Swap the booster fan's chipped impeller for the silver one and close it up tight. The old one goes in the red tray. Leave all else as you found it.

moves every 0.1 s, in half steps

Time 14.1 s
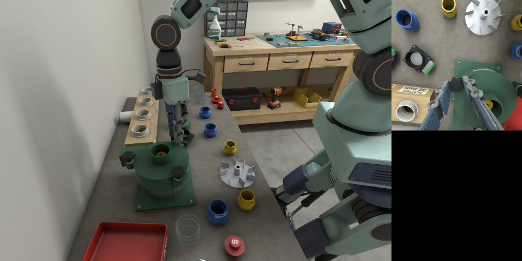C535 R483588379500600501558501419028e554467387

R500498500497394501500
R500496500497394501500
R500496500498394499500
R500496500498392499500
R500496500498394499500
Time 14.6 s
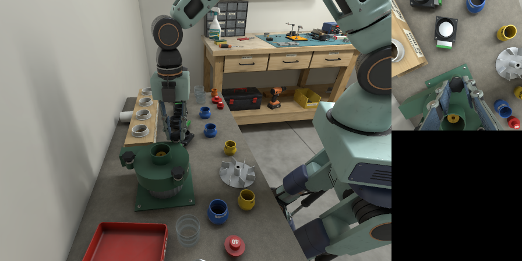C535 R483588379500600501600500506029e554470396

R500496500498392499500
R500496500498394499500
R500496500499394502500
R500496500499394502500
R500496500499392502500
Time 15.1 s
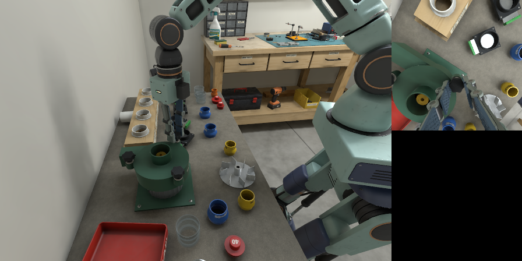C535 R483588379500600501548499588028e554474405

R500496500499392502500e501526543
R500496500497418501500
R500496500497462501500
hold
hold
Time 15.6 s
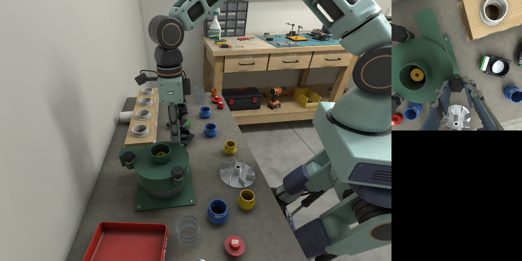C535 R483588379500600501491499600028e554478411

R500496500497500501511
hold
hold
R502500501
R502502501500508500500
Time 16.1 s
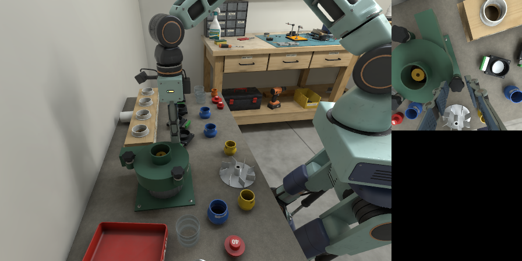C535 R483588379500600500491500600040e554478411

R502502501501544498500
R501500498501586498500
R499500497500604500500
R500500500500604500500
R500500500500606500500
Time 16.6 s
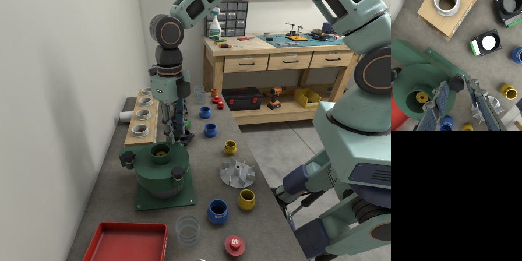C535 R483588379500600500552500585040e554474404

R500500500501608498500
R500500500501608498500
R500500500500606500500
R500500500500606500500
R500500500501606498500
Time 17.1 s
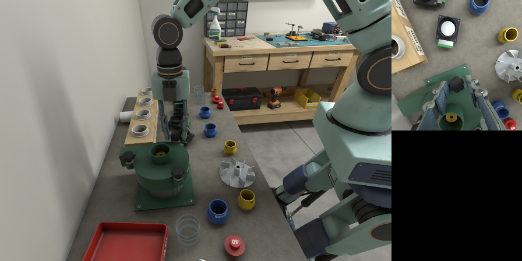C535 R483588379500600500600500491040e554469394

R500500500501606498500
R500500500500606500500
R500500500500608500500
R501500498501608498500
R500500500501608498500
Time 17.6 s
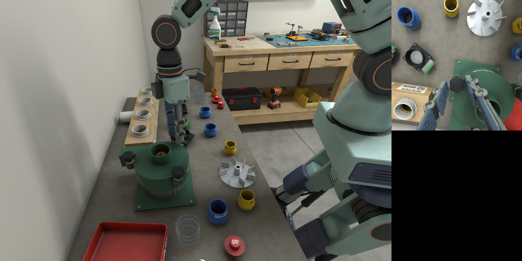C535 R483588379500600500544500410040e554467385

R500500500500606500500e500496478
R500500500500604500500
R500500500501606498500
R500500500501608498500
R500500500500606500500
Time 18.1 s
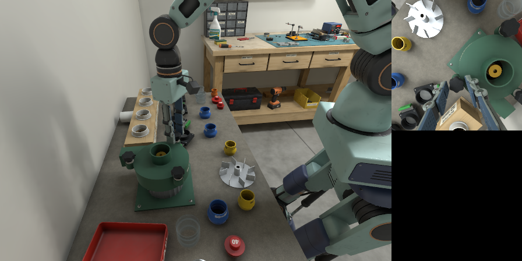C535 R483588379500600500447500415040e553466377

R500500500500606500500
R500500500501606498500
R500500500501606498500
R500500500500606500500
R502500501500608500500
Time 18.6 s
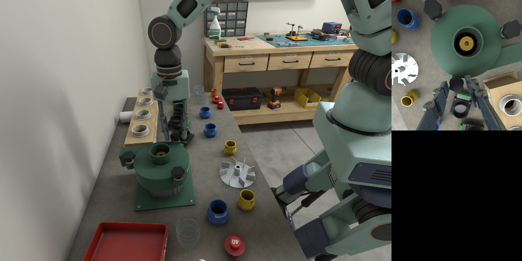C535 R483588379500600500400500500040e553466369

R500502500501606498500
R500502500501606498500
R500500500501606498500
R500500500500606500500
R500500500502606501500
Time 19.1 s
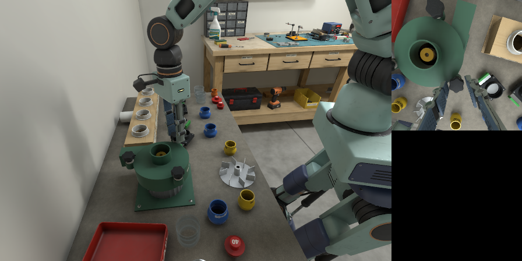C535 R483588379500600499447501585040e552467361

R500500500503606499500
R500500500501598498500e496506476
R500500500500560500500
R500500500500520500500
hold
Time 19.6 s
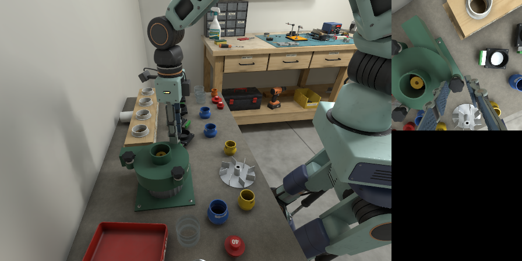C535 R483588379500600500512500599040e551468356

hold
R500500500500500500460
hold
hold
hold
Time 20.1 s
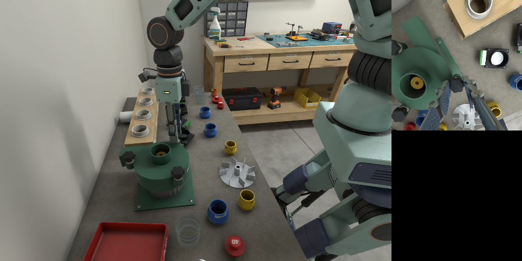C535 R483588379500600500512500599030e551468356

hold
hold
R500500500500492500500
R500500500500454500500
R500500500500414500500
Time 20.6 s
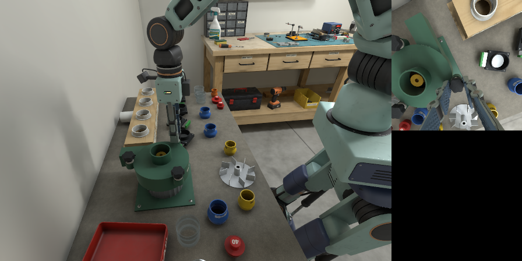C535 R483588379500600500498500600029e551468357

R500500500500396500500
R500500500499394502500
R500500500499394502500
R500500500499392502500
R500500500499394502500
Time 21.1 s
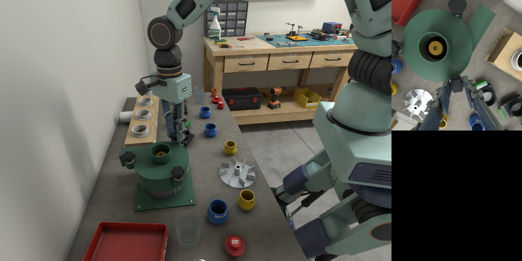C535 R483588379500600500420500561029e552466365

R500500500499394502500
R500500500497394501500
R500500500497392501500
R500500500499392502500
R500500500499394502500
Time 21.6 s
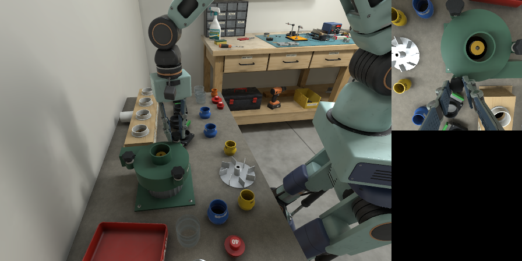C535 R483588379500600500411500455029e553466373

R500500500499394502500
R500500500497394501500
R500500500497394501500
R500500500497394501500
R500500500497394501500
